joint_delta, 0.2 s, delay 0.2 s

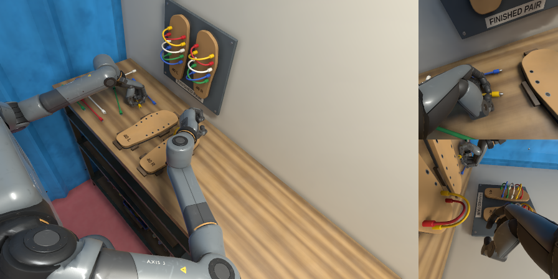R joints 56 54 -75 110 -19 -33 39, 631 4 136, 86 -1 -50, 19 93 30, 8, tips 17 29 108, 25 64 109, 6 44 75, -13 40 67. L joints 6 37 -1 109 40 -76 36, 564 332 -2, -5 -34 -94, -96 -23 13, 0, tips 18 -37 107, 24 -51 108, 6 -44 74, -13 -40 66. Torso joints 617. Base. Camera 166 -424 779, 51 42 -75, 75 -65 15

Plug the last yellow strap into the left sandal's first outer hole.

R500500500500500500500501t500499499i500501499m500500500r500500500 L504504505509505488505500t504475484i498522482m500500496r500500496 B500500500
